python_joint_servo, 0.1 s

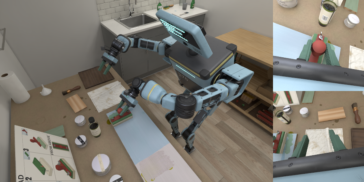R joints 113 68 -64 111 -111 67 32, 605 -343 223, 75 16 -64, 20 -98 0, 54. L joints 122 2 -97 83 -138 84 94, 639 -49 102, 77 8 -63, 12 -99 2, 34. Torso joints 382. Base. Camera 853 553 845, -36 -64 -68, -85 53 -4
right.servo_j([1.965, 1.184, -1.112, 1.931, -1.929, 1.168, 0.563])
right.gripper.move(0.054)
left.servo_j([2.121, 0.028, -1.686, 1.449, -2.402, 1.466, 1.648])
left.gripper.move(0.034)
torso.move(0.382)
base.move(0.000, 0.000, 0.000)

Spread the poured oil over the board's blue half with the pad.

right.servo_j([1.968, 1.181, -1.111, 1.930, -1.929, 1.172, 0.563])
left.servo_j([2.130, 0.186, -1.696, 1.594, -2.405, 1.454, 1.644])
left.gripper.move(0.000)
torso.move(0.381)
